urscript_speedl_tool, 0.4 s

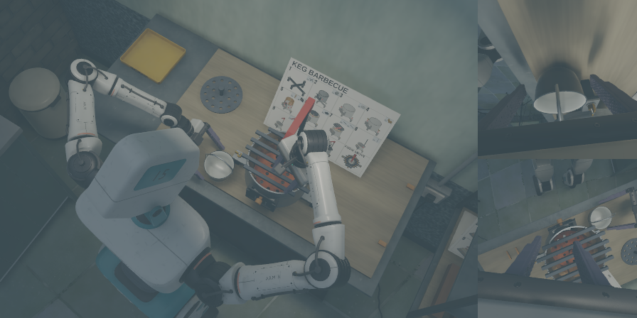R 170 1305 487, -17 98 0, -47 -8 88, 63. L -47 1615 666, 49 82 -29, 52 0 85, 128. Base. Camera 1683, 3 92 39, 100 -3 0

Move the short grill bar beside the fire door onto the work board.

speedl(in_tool([-0.017, -0.013, 0.051, -0.22, 0.22, 0.63]), a=5) # right
rq_move(213) # right
speedl(in_tool([0.000, 0.000, 0.000, 0.00, 0.00, 0.00]), a=5) # left
rq_move(0) # left
set_base([0.000, 0.000, 0.000])
